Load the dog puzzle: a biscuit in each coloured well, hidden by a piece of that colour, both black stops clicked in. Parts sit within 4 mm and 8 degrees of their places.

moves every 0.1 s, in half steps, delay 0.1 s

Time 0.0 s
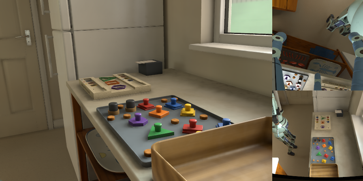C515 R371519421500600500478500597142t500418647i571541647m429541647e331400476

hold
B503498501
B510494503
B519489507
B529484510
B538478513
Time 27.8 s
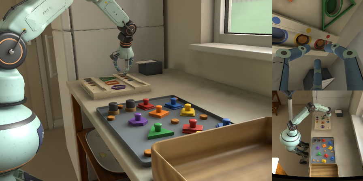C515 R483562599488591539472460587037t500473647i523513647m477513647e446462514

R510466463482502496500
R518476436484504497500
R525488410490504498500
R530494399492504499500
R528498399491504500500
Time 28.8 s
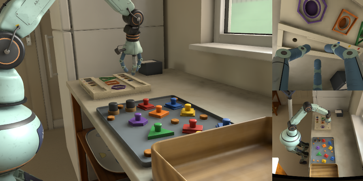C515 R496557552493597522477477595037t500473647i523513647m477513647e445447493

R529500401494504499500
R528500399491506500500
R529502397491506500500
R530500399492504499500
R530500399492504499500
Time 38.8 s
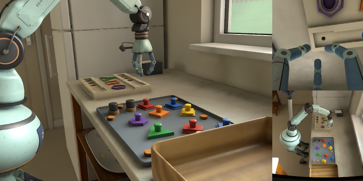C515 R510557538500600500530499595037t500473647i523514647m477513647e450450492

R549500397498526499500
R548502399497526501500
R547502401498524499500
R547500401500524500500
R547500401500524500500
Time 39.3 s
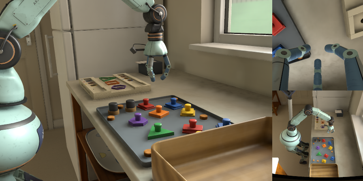C515 R523557510500600501551499586037t500473647i523514647m477513647e455450481

R547500401498524499500
R546500402498524499500
R547500401498524499500
R547502401498524499500
R550502400500524500500
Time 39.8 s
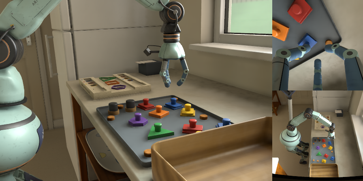C515 R536557483500600500569500572037t500473647i523514647m477513647e462453471

R548502399500524500500
R548506399498524499500
R546512402498524499500
R541518413498522499500
R533522432498520499500
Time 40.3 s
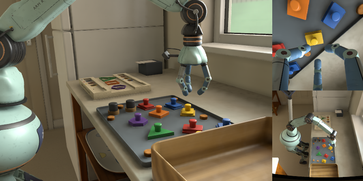C515 R549559456500600500584500555037t500473647i523514647m477513647e471463459

R522520451500514500500
R512514473501508498500
R506506487
hold
hold
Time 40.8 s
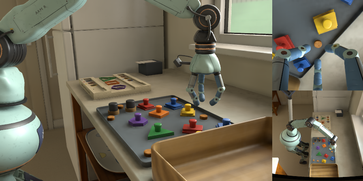C515 R554563447500600501588500547037t500473647i523514647m477513647e474468455

hold
R501508503
R501516503
R499530502
R499540502
R500544500
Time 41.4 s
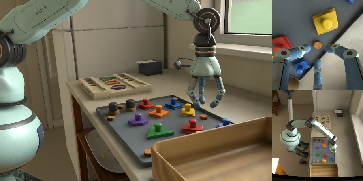C515 R554568447500600500588500547037t500473647i523514647m477513647e475470455

R500540500t500506500i495497500m505497500
R500530500
R500520500t500506500i495497500
R500510500t500506500i495497500m505497500
Rt500506500i495497500m505497500
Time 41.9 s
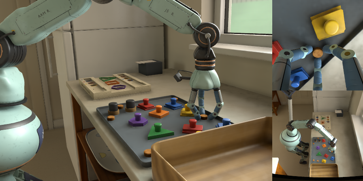C515 R554575447500600500588500547026t500479647i518511647m482511647e477473455

Rt500506500i495497500
Rt500502499i497498499m502498499
Rt500505497i494496496m506496496
hold
R500506500i495497497m505497497
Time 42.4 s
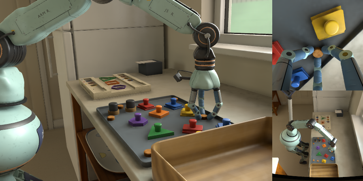C515 R554575447500600500588500547021t500482647i516509646m484509646e477473455

R500494500t500504499i496498499m504498499
R501480503t500503499i497498499m503498499
R497454507t500501500i499499500m501499500
R489438515
R473442540
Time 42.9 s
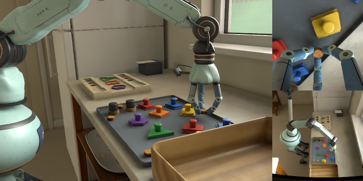C515 R553567449501600500588499547022t500481647i516510647m483510647e474468456

R457460566t500502499m502499499
R447478584
R442490590499500502500
R440496594
R441500592
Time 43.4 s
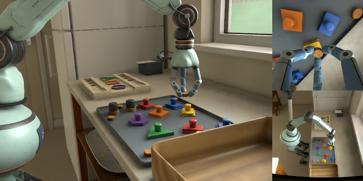C515 R539561470500600500588500547022t500481647i517510647m483510647e463455467

R440500594
R440500594
R441500592
R440500594
R440500594
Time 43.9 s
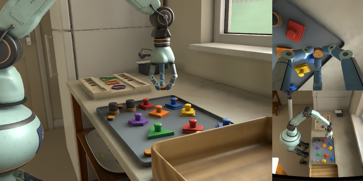C515 R522561496500600500589500547022t500481647i517510647m483510647e454447477

R441500592
R439500591
R441500592
R441500592
R440500594
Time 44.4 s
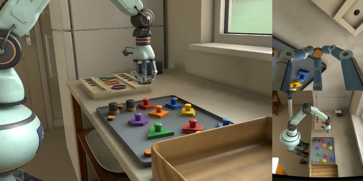C515 R505561521500600500588500547022t500481647i517510647m483510647e447445486

R441500592
R441500592
R440500594
R442500590500500500500
R440500594
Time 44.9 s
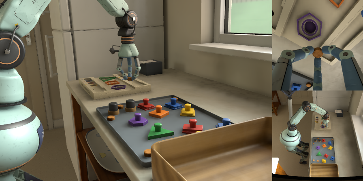C515 R489561546500600500589500547022t500481647i517510647m483510647e441446496

R441500592
R440500594
R441500592
R440500594
R442502595
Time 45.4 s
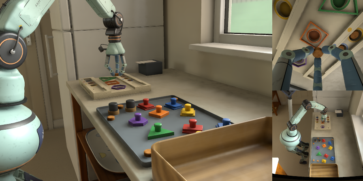C515 R472561572500600499589500546022t500481647i517510647m483510647e436450509

R445506589
R448510582
R460520563
R471532544
R486534522
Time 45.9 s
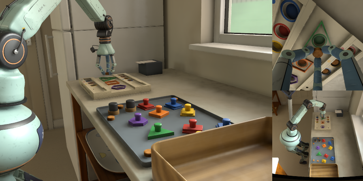C515 R460565591500600499589500546022t500481647i517510647m483510647e432459521

R494528508
R500514500
R501504498
hold
hold
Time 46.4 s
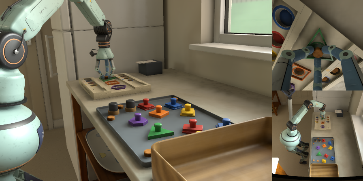C515 R459569592500600500589500546022t500481647i517510647m483510647e432461523

Rt500501499i498499499
Rt500501500i499500500m501500500
Rt500499500i501501500m499501500
Rt500497500i503502500m497502500
Rt500495500i505503500m495503500
Rt500493500i506503500m494503500
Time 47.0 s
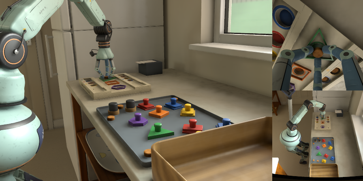C515 R459569592500600500589500546027t500479647i519511647m481511647e432461523

Rm496502500
Rm496502500
Ri503501500m498501500
Rm499500500
hold
Ri502501500
hold
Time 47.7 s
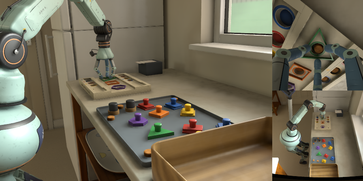C515 R459569592500600500589500546038t500473647i524514646m477513647e432461523

hold
R503500503504500491500i500500501
R509498504510500483500i499500500
R513498506514500473500
R515496507516500465500
R515494507518500464500
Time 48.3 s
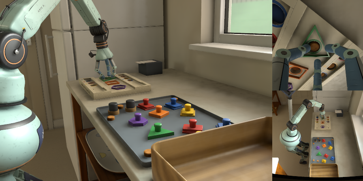C515 R462568593519598509587479545038t500473647i523514647m477513647e429456520

R515494507517498466500
R512500508514498473500
R506506505510500483500
R500510500504500491500
R495510498502500496500
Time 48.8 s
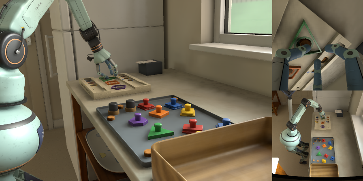C515 R465569595538590520580457542038t500473647i523514647m477513647e426454519

R491506496
R488502497
R496498500
R504492502t500497501
R505488502
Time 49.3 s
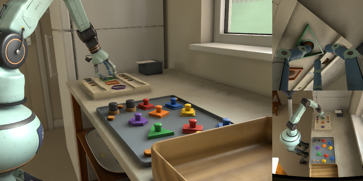C515 R463568595538590520580457542037t500474647i523514647m477513647e425453519

R504484502
R502482501t500500499
R500482500t500501500
R500488500
hold
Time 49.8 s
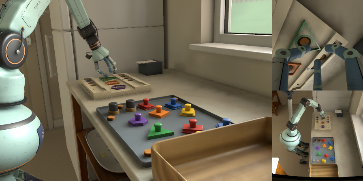C515 R464564595538590520580457542037t500474647i523514647m477513647e425451518

hold
hold
R500490500498500504500
R503478497494500508500
R514468484492498512500
R526468466491496516500
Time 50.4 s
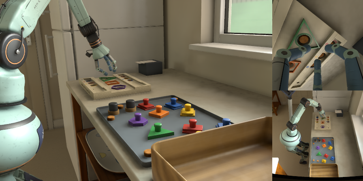C515 R464561594534592518581461543037t500474647i523514647m477513647e426450515

R545476444491494516500
R561488424491492511500
R565496415491490509500
R565500413492490507500
R566500411492490507500
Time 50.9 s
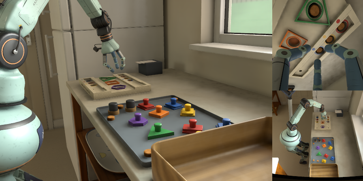C515 R478557576523597513581474552037t500474647i523514647m477513647e433445504

R565500415492490507500
R565500415493492506500
R565500415493492506500
R565500415494490508500
R567500414494490508500
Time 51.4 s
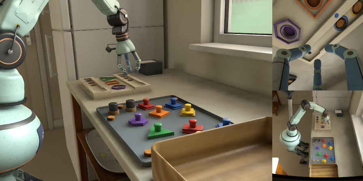C515 R496557552515598509578483560037t500474647i523514647m477513647e440444494

R567502414493490506500
R565502415493490506500
R565500415494490508500
R565500413494490508500
R568502412494490508500
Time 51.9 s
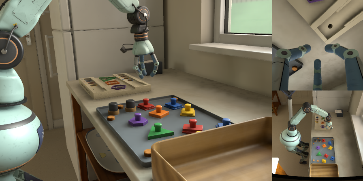C515 R515557528507600505573492568037t500474647i523514646m477513647e449447487

R566502416495490506500
R565508415495490506500
R564512417496490505500
R558518425497492503500
R547522440497494501500
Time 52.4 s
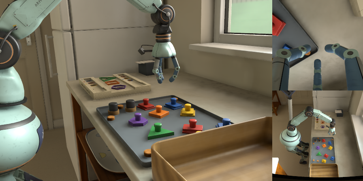C515 R532559505501600501566499575037t500474647i523514646m477513647e461455480

R529520460497496501500
R517514477
R509508491500498500500
R502504496
hold
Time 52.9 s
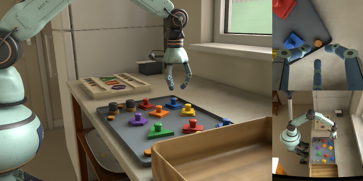C515 R538563497499600500564500577037t500474647i523514646m477513647e465459478

hold
R503500503505500494500
R505502509512500488500
R508504512521500483500
R509506513527500479500
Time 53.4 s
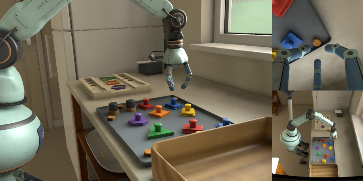C515 R539564499505600507563491577037t500474647i523514646m477513647e463456477

R509506513528500477500
R510508516526500477500
R509512513525500478500
R508520510522500481500
R505522504511502490500
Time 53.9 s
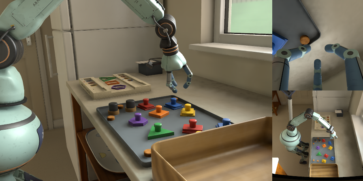C515 R542566503524592530559461571037t500474647i523514646m477513647e461453473

R502522501
R498518499503500499500
R494514495
R491506491t500499500
R489502491
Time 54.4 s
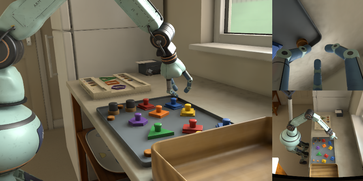C515 R542571503528590533558457569036t500476646i523514646m477513647e462454473

R485502489
R482502485t500496501
R484502486
R489500491t500495501
R494492495t500495501
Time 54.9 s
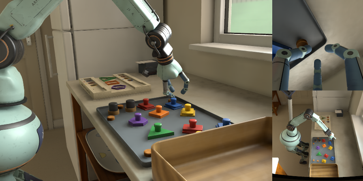C515 R538571500528590533558457569036t500476646i523514646m477513647e460452471

R500482500t500495501
R504470502498502504500t500499500
R502464501497506507500t500502500
R497474497492514514500
R494492493489520519500
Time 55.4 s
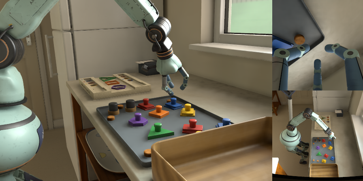C515 R538564499525592531562460568038t500472647i523514646m477513647e457449471

R494500493486522522500
R493502490486522522500
R492502490485522519500
R492502490485524519500
R493504492483524519500
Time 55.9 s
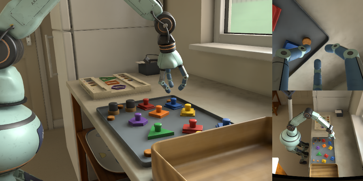C515 R536564496512598514580482557038t500473647i523514646m477513647e459452474

R493504490484524517500
R495502491485520513500
R496502494489514510500
R496502498493508506500
hold
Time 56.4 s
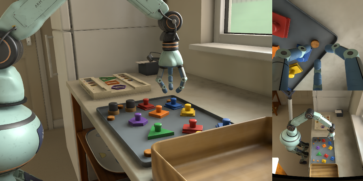C515 R534565494501600501590499543038t500473647i523514646m477513647e462455477

R500500500
hold
R500500500500498500500
R498500499500490500500
R495502498500484500500
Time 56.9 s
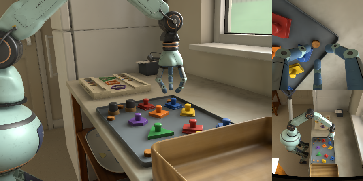C515 R533565494500600500589500545038t500473647i523514646m477513647e462455477

R494512495500478500500
R494526495500476500500
R495538496
R498544499500496500500t500506500i496497500m504498500
R500538500
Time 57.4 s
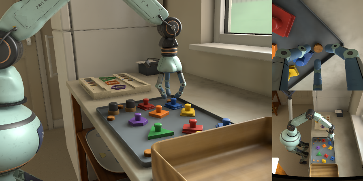C515 R532573493500600500582500558036t500474647i523513646m477513647e464458477

R500526500m504498500
R500512500t500506500i496498500m505497500
Rt500505500i496498500
Rt500505500i496498500m504498500
Rt500506500i496498500m504497500
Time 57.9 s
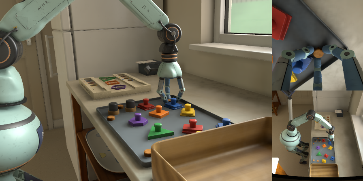C515 R532575493500600500582500558023t500482647i518510647m483510647e465459477

Rt500503499i497498499m503498499
Rt500505497i494497497m506496497
Rt500503497i495497497m505497497
R500496500t500503498i497498498m504498498
R499480502t500502499i498499499m503499499
R496454505m502499499
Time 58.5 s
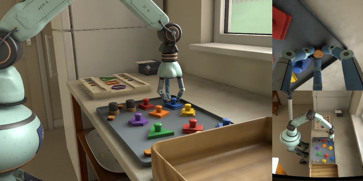C515 R532574493500600500582500558021t500483646i517510646m483510646e465458477

R488438512500502500500i498499499
R472444533500508500500t500501499m502499499
R454460558500512500500t500501500
R440476574500514500500i499499500
R433488581500516500500
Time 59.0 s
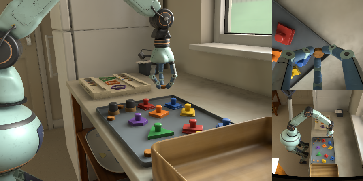C515 R523561504501600500586499551022t500482647i517510646m483510646e455449480

R429496584501516503500m501499500
R428498586501516503500
R432500583500516500500
R432500583500516500500m502499499
R430500582502516501500i498500499
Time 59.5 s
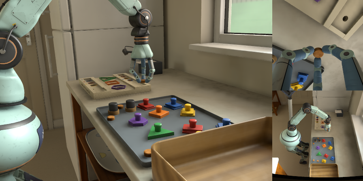C515 R503561527501600499593500537023t500482647i518510647m483510647e446445488

R430500582502518501500
R432500583502518501500
R431500585500516500500
R432500583500516500500
R432502583502516501500
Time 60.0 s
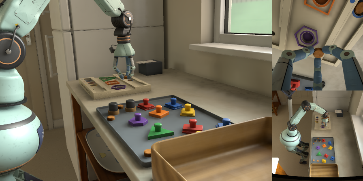C515 R484561550501600499598499522022t500483647i518510646m483510647e439445498

R434506578501516503500
R438510573501514503500
R453522556502510501500
R469532539502508501500
R484534521
